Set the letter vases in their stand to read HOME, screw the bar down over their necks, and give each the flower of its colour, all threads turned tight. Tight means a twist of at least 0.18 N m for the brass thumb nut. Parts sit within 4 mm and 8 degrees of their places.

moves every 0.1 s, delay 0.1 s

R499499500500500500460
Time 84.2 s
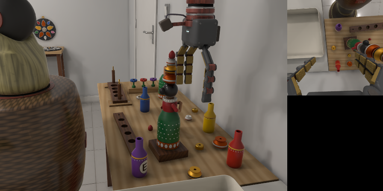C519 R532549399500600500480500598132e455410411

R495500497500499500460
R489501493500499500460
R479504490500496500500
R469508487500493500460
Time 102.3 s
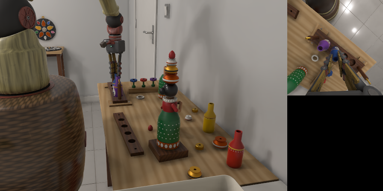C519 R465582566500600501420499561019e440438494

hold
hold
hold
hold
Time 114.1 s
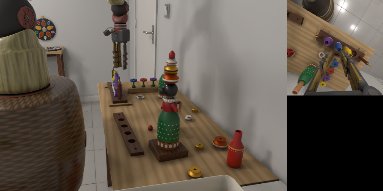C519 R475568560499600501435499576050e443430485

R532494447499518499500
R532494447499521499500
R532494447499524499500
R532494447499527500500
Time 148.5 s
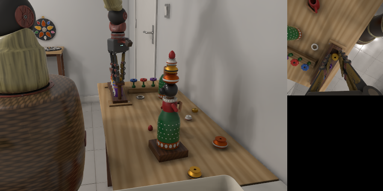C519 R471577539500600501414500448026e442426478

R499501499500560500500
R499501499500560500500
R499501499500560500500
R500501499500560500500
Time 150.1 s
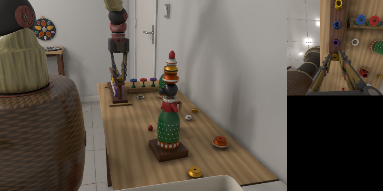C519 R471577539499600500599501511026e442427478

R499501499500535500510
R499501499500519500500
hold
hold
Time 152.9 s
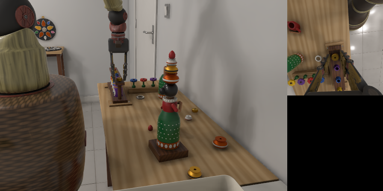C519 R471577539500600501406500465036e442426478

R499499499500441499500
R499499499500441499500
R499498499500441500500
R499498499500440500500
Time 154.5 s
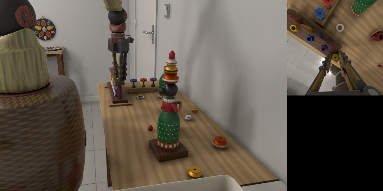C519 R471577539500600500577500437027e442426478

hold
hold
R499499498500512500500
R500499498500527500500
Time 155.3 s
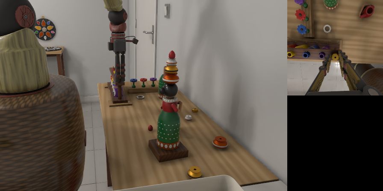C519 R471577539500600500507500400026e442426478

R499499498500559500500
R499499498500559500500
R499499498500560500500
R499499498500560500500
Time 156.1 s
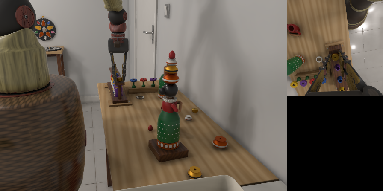C519 R471577539500600500401500515026e442426478

R499499499500559500500
R499499499500559499500
R499499499500560499500
R499499499500560500500
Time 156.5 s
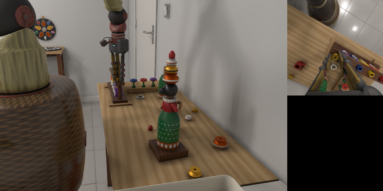C519 R471577539500600500450500587026e442427478

R499499500500559500500
R499499500500559500500
R499499500500559500500
R499499500500560499500
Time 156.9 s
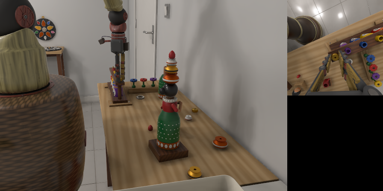C519 R471578539499600500536500593026e442427478

R499499499500560500500
R500499499500559500500
R500499499500559500500
R500499499500557500500
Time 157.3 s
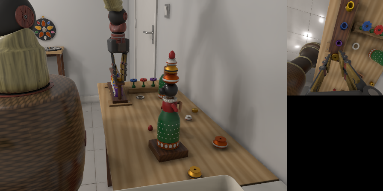C519 R471578539499600500595500530026e442427478

R500499499500547500500
R500499499500534500510
R500499499500519500500
hold
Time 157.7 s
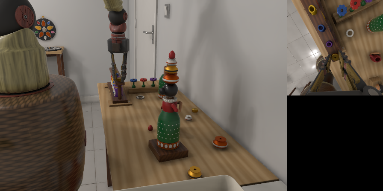C519 R471578539499600501597501477026e442427478

hold
hold
hold
hold
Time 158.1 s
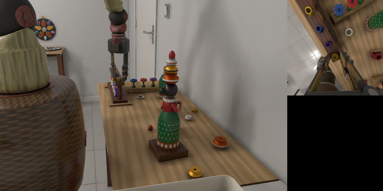C519 R471578539499600501597501477036e442427478

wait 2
R499498499500487500500
R499498499500473500500
R499498499500458500500
R499498498500447500500
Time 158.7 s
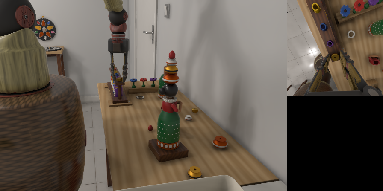C519 R471578539499600500600501505036e442427478

R499498498500442500500
R499499499501441500500
R500499499501441500500
R500498499500441500500
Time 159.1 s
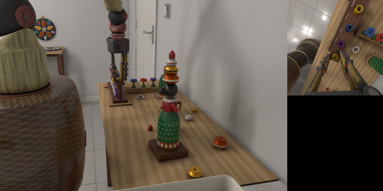C519 R471578539500600501561500579036e442427478

R499497499500440500500
R499498499500440500500
R499499498500441500500
R500498499500441500500
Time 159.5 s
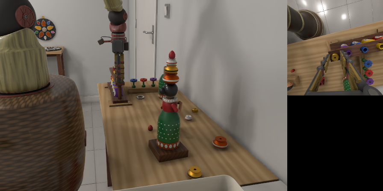C519 R471578539500600500476500597036e442427478

R500498499500441500500
R499498499500441500500
R499499499500440500500
R499498499500440500500
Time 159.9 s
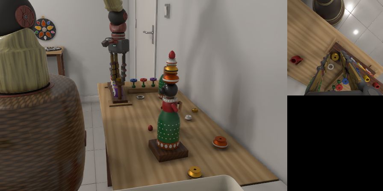C519 R471578539500600500409500542036e442427478

R499498499500441500500
R499498499501441500500
R500498499501441500500
R500498498500441500500
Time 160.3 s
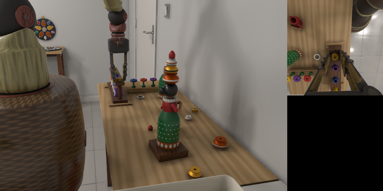C519 R471578539500600501411500455036e442427478

R499498499500440500500
R499499499500440500500
R499498499500441500500
R499498499501441500500
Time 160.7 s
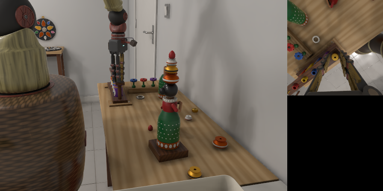C519 R471578539500600500480500402036e442427478

R499498499501441500500
R499498498500443499500
R500498499500453499500
R499498499500466500464
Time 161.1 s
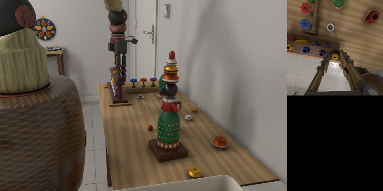C519 R471578539500600501561500421036e442427478

R499498499500482500500
R500498499500494500500
hold
hold
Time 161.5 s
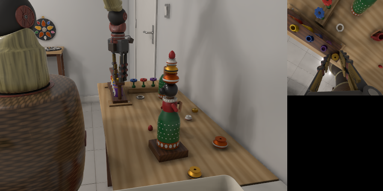C519 R471578539500600500578500437029e442427478

hold
hold
hold
hold
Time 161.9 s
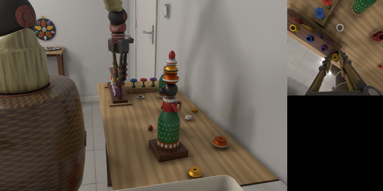C519 R471578539500600500578500437027e442427478

hold
R499499499500512500500
R499499499500527500500
R499499499500542500500
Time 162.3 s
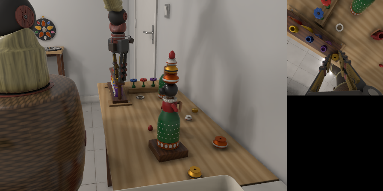C519 R471578539500600500569500427026e442427478

R499499499500553500500
R499499499500558500500
R499499499500560500500
R499499499500560500500
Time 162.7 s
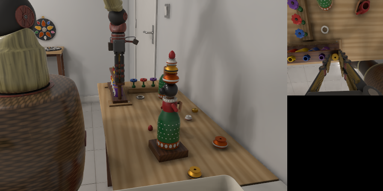C519 R471578539500600501496501400026e442427478

R499499498500559500500
R499499498500559500500
R499499498500560500500
R499499499500560500500
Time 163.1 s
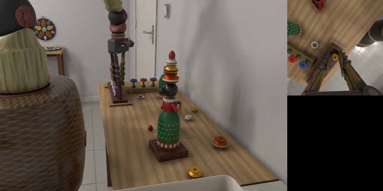C519 R471578539500600501420500440026e442427478

R499499499500559500500
R499499499500559500500
R499499499500560500500
R499499499500560500500
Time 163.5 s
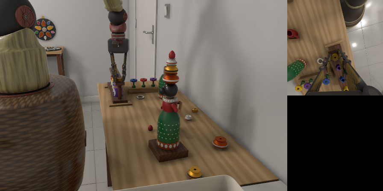C519 R471578539500600500403500526026e442427478

R499499499500559500500
R499499499500559500500
R499499499500559500500
R499499499500560500500
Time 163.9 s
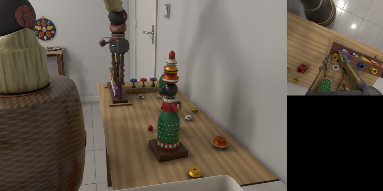C519 R471578539500600500460500591026e442427478

R499499499500560500500
R499499499500559500500
R499499499500559500500
R499499499500560500500
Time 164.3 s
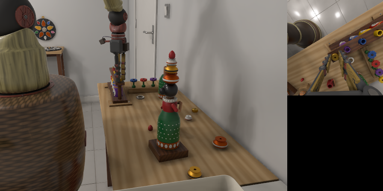C519 R471578539500600501546500589026e442427478

R499499499500560500500
R499499499500559500500
R499499499500557500500
R499499499500547500500
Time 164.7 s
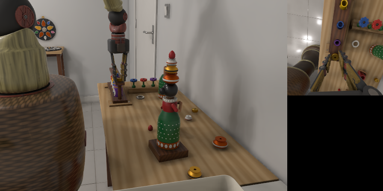C519 R471578539500600501598500520026e442427478

R499499499500534500510
R499499499500518500500
R500499499500506500500
hold
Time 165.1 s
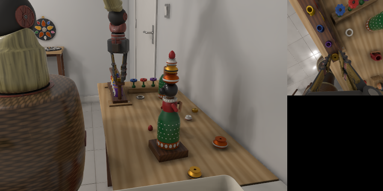C519 R471578539500600501597500477026e442427478

hold
hold
hold
hold
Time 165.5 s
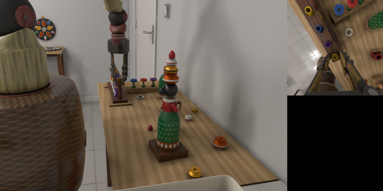C519 R471578539500600501597500477036e442427478

hold
hold
R499498499500488500500
R499498499500473500500
R499498499500458500500
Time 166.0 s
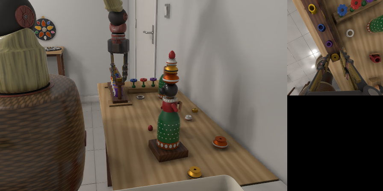C519 R471578539500600500600500496036e442427478

R499498499500447500500
R499498499500442500500
R499498499500441500500
R500498499500440500500
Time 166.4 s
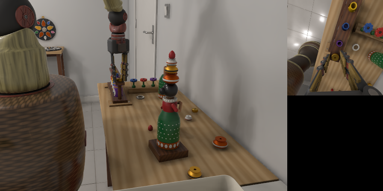C519 R471578539500600500569500572036e442427478

R500498498500440500500
R499499498500441500500
R499499499500441500500
R499498499500441500500
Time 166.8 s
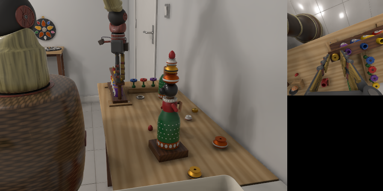C519 R471578539500600500487500599036e442427478

R500498499500440500500
R500498499500440500500
R499498499500441500500
R499498499500441500500
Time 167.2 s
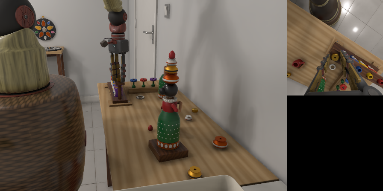C519 R471578539500600500414500552036e442427478

R499498499500441500500
R500498499500441500500
R500498499500440500500
R499499499500440500500
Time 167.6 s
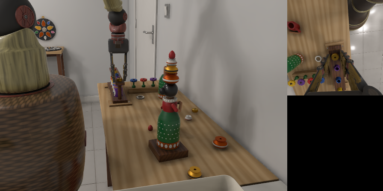C519 R471578539500600500406500465036e442427478

R499499499500441500500
R499498499500441500500
R499498499500441500500
R499498498501441500500
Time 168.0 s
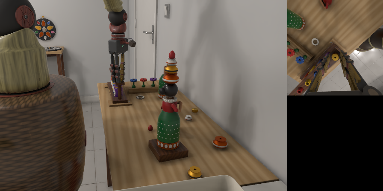C519 R471578539500600500469500405036e442427478

R499498498501441500500
R499498499500440500500
R499498499500442500500
R499498499500453500500
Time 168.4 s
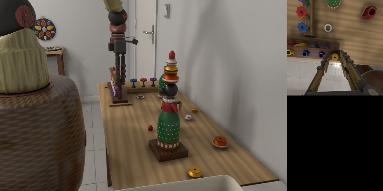C519 R471578539499600501554501416036e442427478

R500498499500467500464
R500498499500482500500
hold
hold
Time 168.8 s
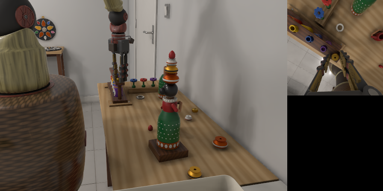C519 R471578539499600500578501437036e442427478

hold
hold
hold
hold
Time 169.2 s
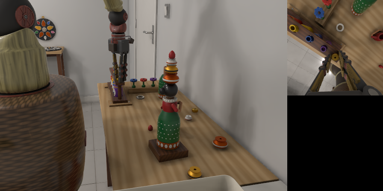C519 R471578539499600500577501437027e442427478

hold
hold
hold
hold
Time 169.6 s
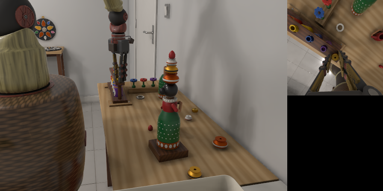C519 R471578539499600500577501437026e442427478

R499499499501512499500
R499499499500527499500
R499499499500542500500
R499499499500553500500
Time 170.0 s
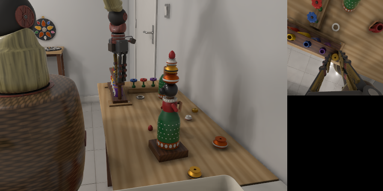C519 R471578539500600501549501413026e442427478

R499499498500558500500
R499499498500559500500
R499499498500559500500
R499499499500560500500
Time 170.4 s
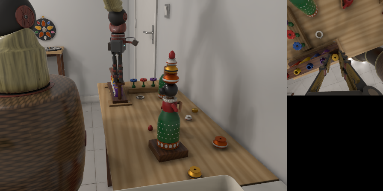C519 R471578539500600501464501407026e442427478

R499499499500560500500
R499499499500559500500
R499499499500559500500
R499499499500560500500
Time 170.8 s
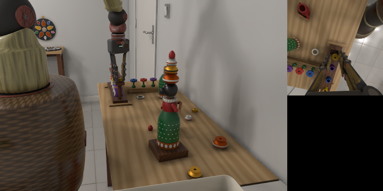C519 R471578539500600500405500470026e442427478

R499499499500560500500
R499499499500559500500
R499499499500559500500
R499499499500560500500
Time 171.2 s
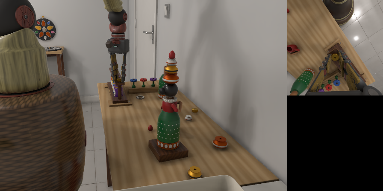C519 R471578539500600500417500556026e442427478

R499499499500560500500
R499499499500559500500
R499499499500559500500
R499499499500560500500
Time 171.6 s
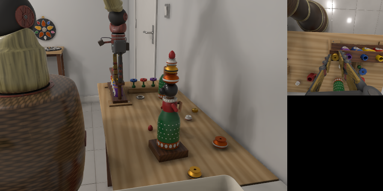C519 R471578539500600500492500600026e442427478

R499499499500560499500
R499499499500559500500
R499499499500559500500
R500499499500560500500
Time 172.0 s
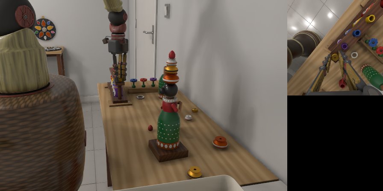C519 R471578539500600500573500568026e442427478

R500499499500560500500
R499499499500557500500
R499499499500547500500
R499499499500534500510
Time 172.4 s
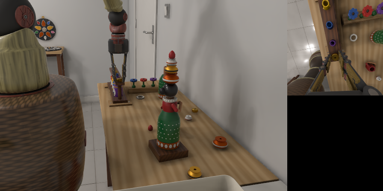C519 R471578539500600501600500493026e442427478

R499499499500518500500
hold
hold
R500498499500500500500
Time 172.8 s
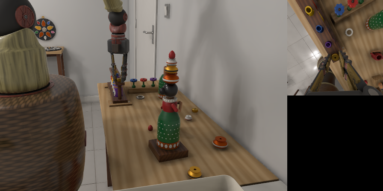C519 R471579539500600501597501477036e442427478

hold
hold
hold
R499498499500488500500
R499498499500475500500
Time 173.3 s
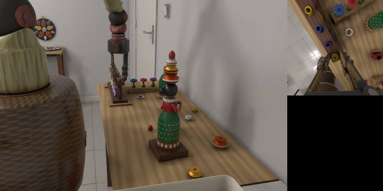C519 R471578539499600500598501479036e442427478

R499498499500461500500
R499498498500451500500
R499499498500447500500
R499499499500445500500
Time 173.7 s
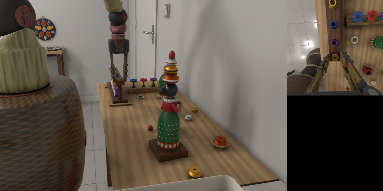C519 R471578539500600500591500540036e442427478

R499498499501445500500
R500498499501445500500
R500498498500445500500
R499498499500446500500
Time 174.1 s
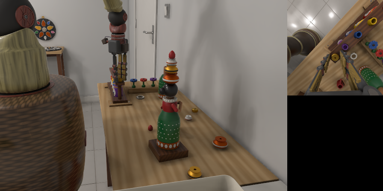C519 R471578539500600501532499595036e442427478

R499498499500446500500
R499498499500445500500
R500498499500445500500
R500498499500445500500
